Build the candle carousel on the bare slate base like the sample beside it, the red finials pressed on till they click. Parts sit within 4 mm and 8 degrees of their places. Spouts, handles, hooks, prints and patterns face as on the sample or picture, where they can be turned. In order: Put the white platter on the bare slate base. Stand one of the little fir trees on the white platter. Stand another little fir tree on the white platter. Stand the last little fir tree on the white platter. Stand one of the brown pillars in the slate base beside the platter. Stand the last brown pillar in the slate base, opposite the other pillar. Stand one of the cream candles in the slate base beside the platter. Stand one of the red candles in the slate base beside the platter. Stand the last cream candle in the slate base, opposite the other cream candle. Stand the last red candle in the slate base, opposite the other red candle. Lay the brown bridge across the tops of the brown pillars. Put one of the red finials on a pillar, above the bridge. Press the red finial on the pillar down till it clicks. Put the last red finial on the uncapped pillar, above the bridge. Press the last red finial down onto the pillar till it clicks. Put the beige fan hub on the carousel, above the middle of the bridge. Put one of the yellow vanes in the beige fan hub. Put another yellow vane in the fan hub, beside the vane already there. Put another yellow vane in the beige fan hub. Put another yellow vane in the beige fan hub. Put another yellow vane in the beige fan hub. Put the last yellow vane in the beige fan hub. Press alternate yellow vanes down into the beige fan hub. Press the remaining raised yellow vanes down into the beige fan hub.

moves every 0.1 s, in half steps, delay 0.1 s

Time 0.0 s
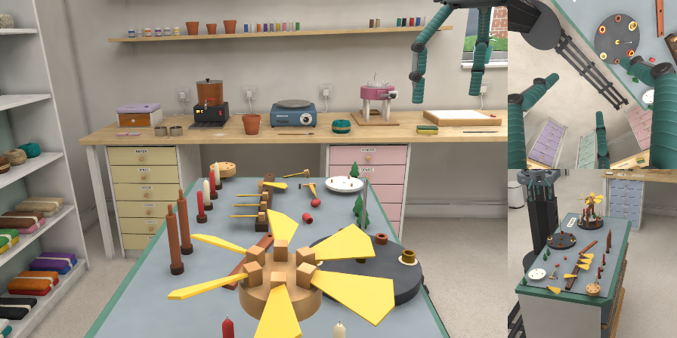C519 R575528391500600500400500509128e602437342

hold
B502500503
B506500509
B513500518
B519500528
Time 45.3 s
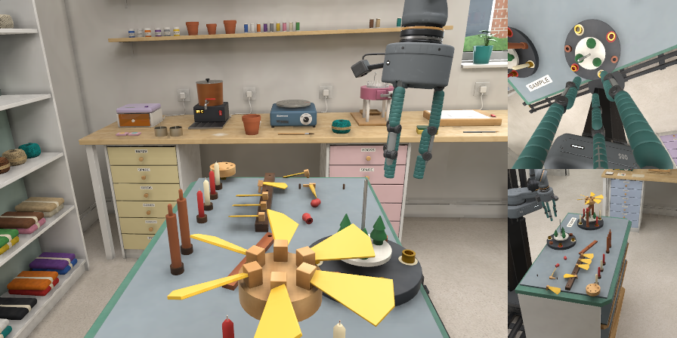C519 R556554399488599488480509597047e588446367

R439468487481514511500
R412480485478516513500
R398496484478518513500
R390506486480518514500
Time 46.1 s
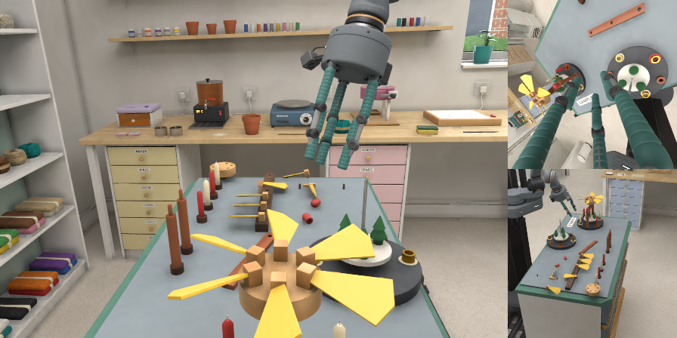C519 R518549393466587466499536593047e573452382

R388514487484516516500
R386514488484516516500
R388520494483518515500e446546523
R390526502483520515500
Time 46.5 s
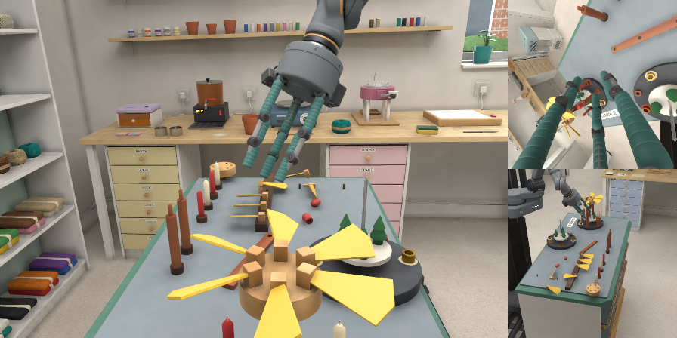C519 R496551390455580460505547588047e564457387

R400538515482520517500
R412548531481520518500
R434560550480520517500
R456570563481520516500
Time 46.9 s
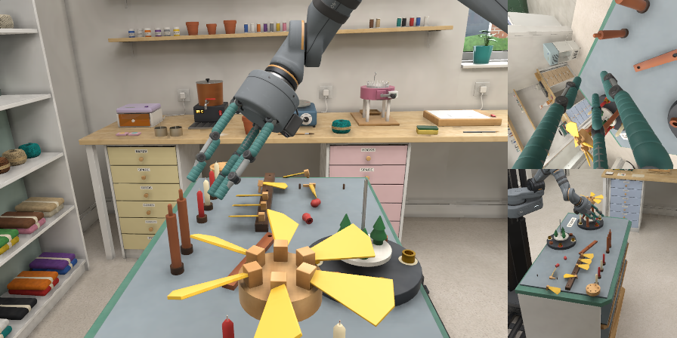C519 R473560394441567456511561578047e549474399

R474574571483518515500
R483570570485516514500
R489556555490514511500
R492542537494510506500
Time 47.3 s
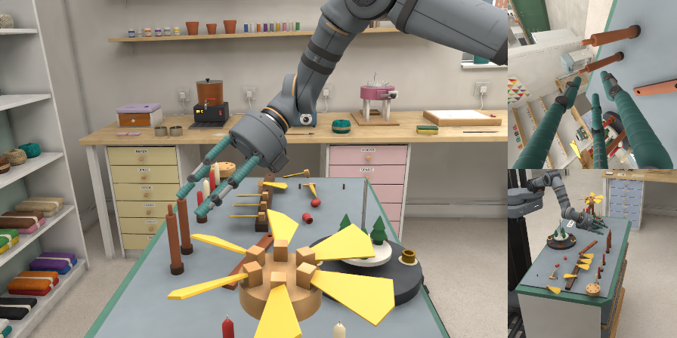C519 R467574406431557455513571569047e546488411

R488530514498506504500
R482522497
R487514494
hold
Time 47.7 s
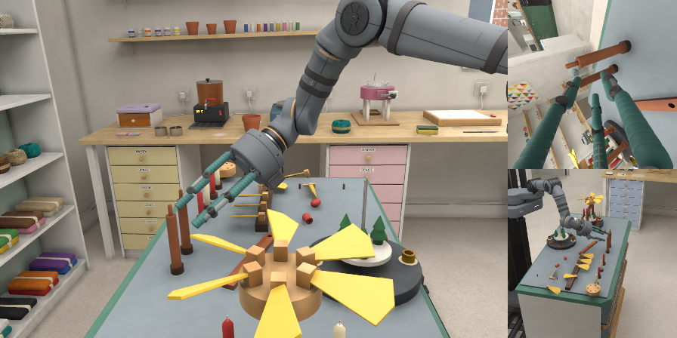C519 R464581410427553456514574566047e543497415

hold
hold
hold
R487508494
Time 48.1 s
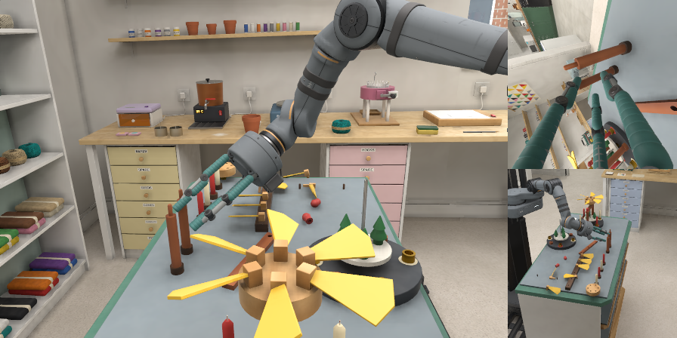C519 R464581410427553457514573566047e543497415

R476516486
R468522482
R468524482
R471520482
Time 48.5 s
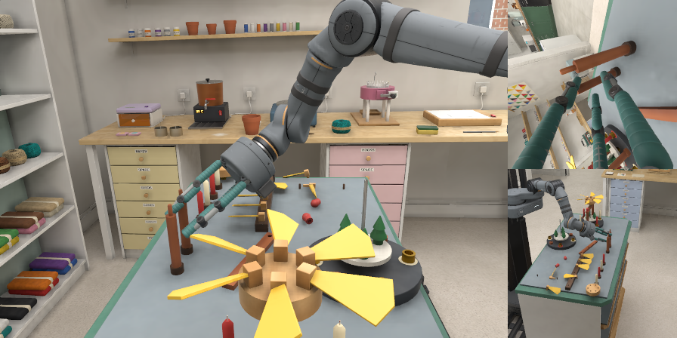C519 R459584407427553456514574566047e540500414

R476516486500502500500
R486510492
hold
hold
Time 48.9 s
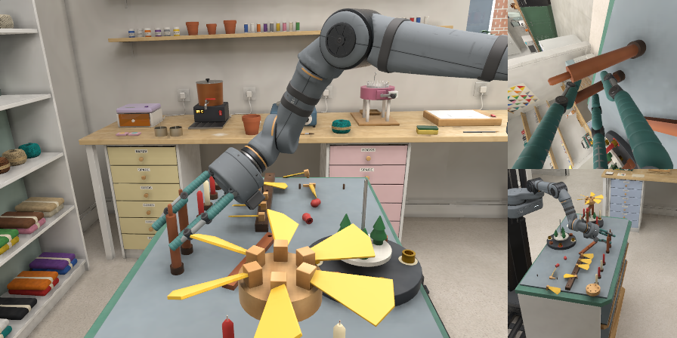C519 R454588404427553457514574566047e537504412

hold
R500500500500500500460
R500500500500500500460
R500500500500500500460
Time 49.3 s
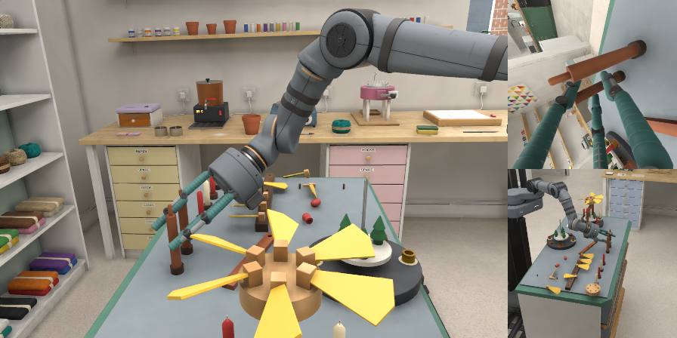C519 R454588404427553457514574566045e537504412

R500500500500500500460
R500500500500500500465
hold
hold
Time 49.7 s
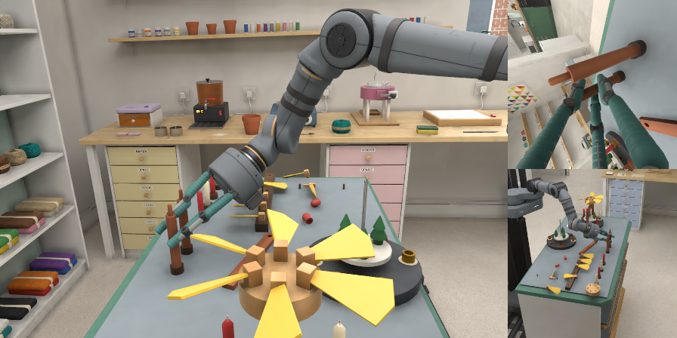C519 R454588404427553457514574566028e537504412

hold
hold
hold
R500492500e502500496
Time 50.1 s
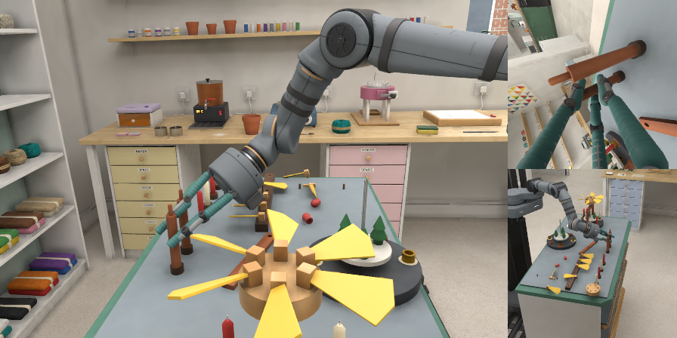C519 R454588404427553457514574566027e537504412

R500474500e507488491
R508468498500498500500e509478495
R518476494500492500500e508480505
R535486489500484500500
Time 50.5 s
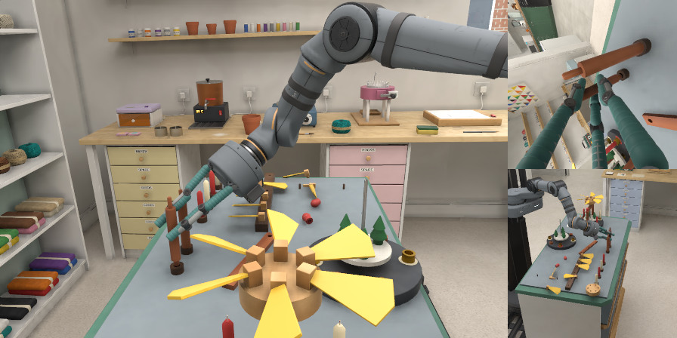C519 R456583404427553456514573567027e539500411

R561490481500474500500
R584490474500466500500
R599488467498460501500
R605488466497456499500
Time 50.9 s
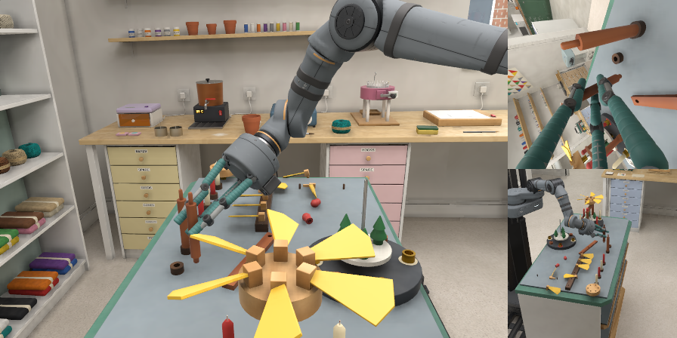C519 R467581400435553446503573569027e542497414

R606488468499454498500
R607488465499454498500
R609488464499454498500
R607486465499454498500
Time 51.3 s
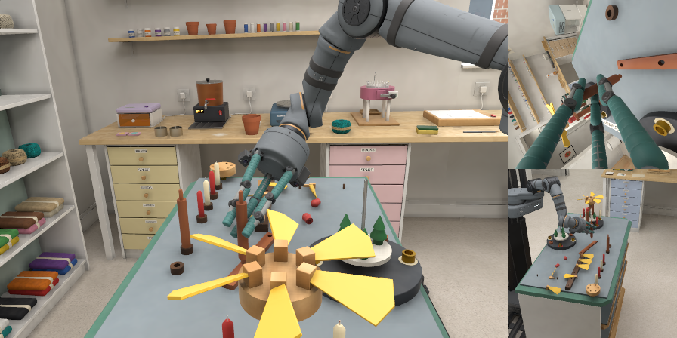C519 R493578392458553427479573565027e547491420

R608488467499454498500e509488504
R605488469497456499500
R598488470497458499500
R581490476499464498500
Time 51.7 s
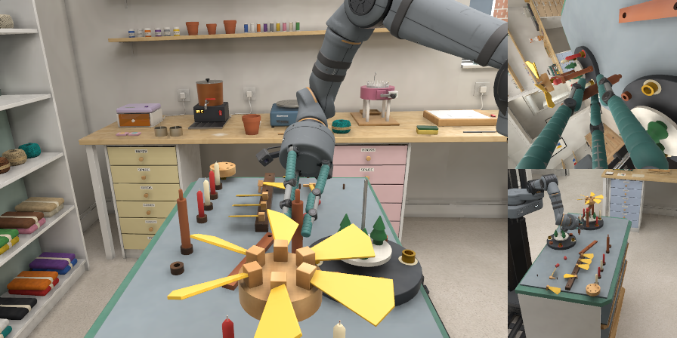C519 R515575386483553417459573555027e549487421

R555496484499476498500
R533506490499486498500
R516518495500492500500
R503520498
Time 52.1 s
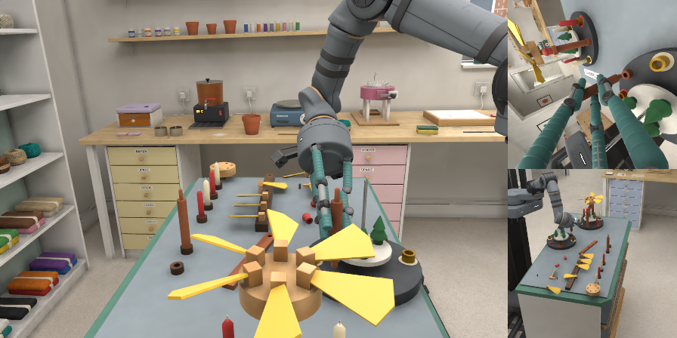C519 R526575382497553415452573548027e549487421

R500512500
hold
hold
hold
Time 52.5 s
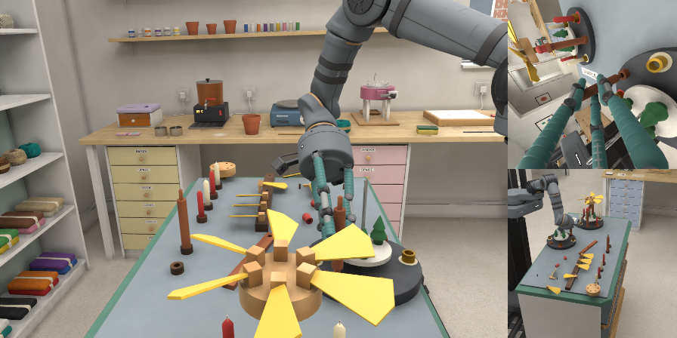C519 R526577382497553415451573548027e548488421

hold
R500502500
R500506500
R500510500
R500512500
